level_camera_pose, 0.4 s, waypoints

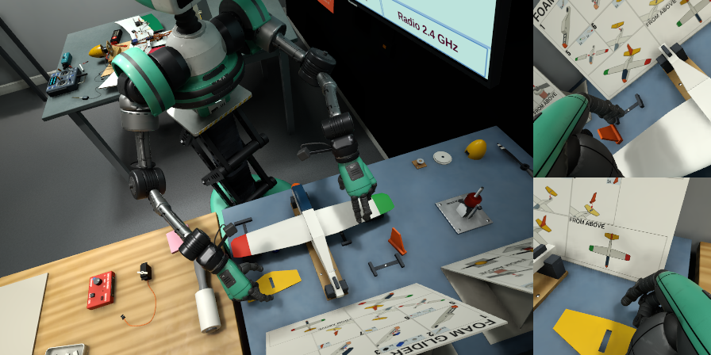R -122 814 255, 54 82 20, 34 1 -94, 45, tips 15 5 124, 15 88 126, 6 44 74, -10 40 66, -21 39 59. L 133 720 434, 7 100 4, -33 -1 95, 94, tips 15 8 124, 24 -102 126, 6 -101 125, -10 -40 66, -21 -39 59. Base. Camera 861, -11 79 60, 99 14 0
R469704314554582520534501406045t500500500i500500500m500500500r500500500l500500500 L533680359507600504467499595094t500500500i500500500m500500500r500500500l500500500 B500500500

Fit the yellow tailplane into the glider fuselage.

R472711316554582520533501406045 Lt500499500r500500499
